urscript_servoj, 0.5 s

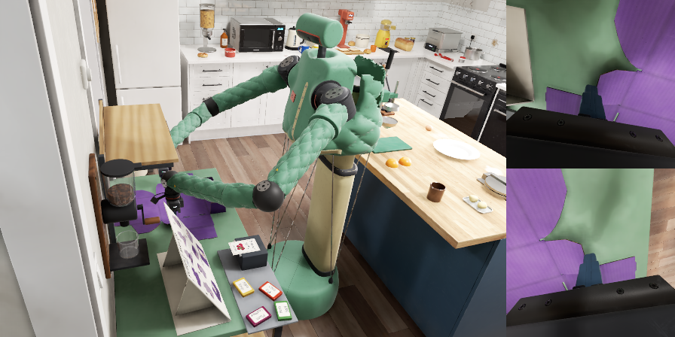R joints 51 34 -70 90 53 -92 51, 791 -180 41, 0 -14 -99, 0 -99 14, 0. L joints 63 36 -87 90 63 -84 57, 787 182 42, 0 15 -99, 1 -99 -15, 0. Torso joints 838. Base. Camera 970 1633 1194, -30 -81 -51, -95 32 6
servoj([0.8969, 0.5944, -1.2231, 1.5640, 0.9282, -1.6107, 0.8881]) # right
rq_move(255) # right
servoj([1.0974, 0.6322, -1.5221, 1.5740, 1.0949, -1.4653, 1.0006]) # left
rq_move(255) # left
set_torso([0.838])
set_base([0.000, 0.000, 0.0000])

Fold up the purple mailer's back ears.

servoj([0.8431, 0.6223, -1.1780, 1.5436, 0.9753, -1.4956, 0.8276]) # right
servoj([1.0426, 0.6693, -1.4804, 1.5573, 1.1327, -1.3468, 0.9329]) # left
rq_move(254) # left
set_base([0.000, 0.000, -0.0002])
